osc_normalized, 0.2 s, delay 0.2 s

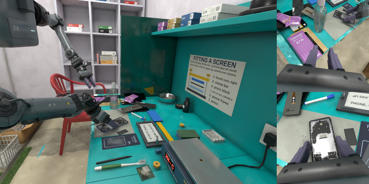R 426 -25 773, 59 33 -74, 49 -87 0, 77. L 308 320 885, 51 -53 -68, -72 -69 0, 32. Base. Camera 405 -738 1185, 22 92 -31, 98 -21 4

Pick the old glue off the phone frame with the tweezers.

[0.000, 0.000, 0.000, 0.000, 0.000, 0.000, -0.91, 0.000, 0.000, 0.000, 0.000, 0.000, 0.000, 0.32, 0.000, 0.000, 0.000]
